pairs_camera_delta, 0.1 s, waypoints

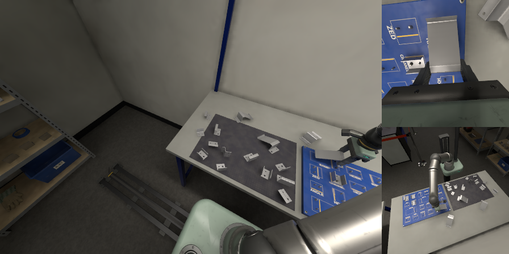R 745 153 633, 0 64 77, 49 -67 56, 57. Base. Camera 660, 0 -64 -77

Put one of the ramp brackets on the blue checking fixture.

position x=+2 y=+10 z=+11 rotation rx=+0.0 ry=-0.1 rz=+0.2 grip=-12 | base forward=+0 left=+0 turn_left=+0.0
